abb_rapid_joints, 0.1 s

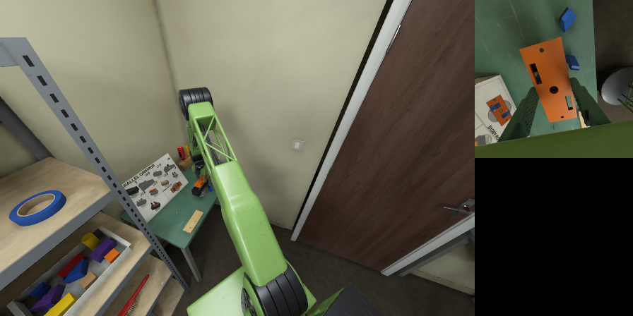R joints 7 58 100 1 22 48, 880 -93 122, 0 1 -100, -82 -57 0, 57. Torso joints 868. Base. Camera 13 148 1002, 66 -43 -61, -54 -84 0
MoveAbsJ [6.5,58.1,99.8,0.7,22.2,47.9], vmax, fine, tool0;
g_MoveTo 57.3;
Set_torso [868.0];
Set_base [0.0,0.0,0.0];

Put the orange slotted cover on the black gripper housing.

MoveAbsJ [6.3,58.1,99.9,0.7,22.2,48.2], vmax, fine, tool0;
g_MoveTo 49.4;
Set_base [0.0,-0.1,0.0];
